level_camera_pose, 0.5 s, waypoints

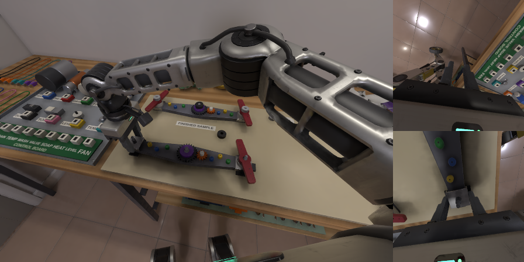R -195 382 283, 0 100 0, -19 0 -98, 46. L -467 254 107, 0 100 0, -7 0 100, 24. Base. Head -10 49. Camera 1268, 0 76 65, 100 0 0
R451595321500600500481500402046 L383563277500600500493500600024 B500500500 E500500

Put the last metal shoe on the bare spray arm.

R451598321500600500481500402036 L383563276500600500493500600024
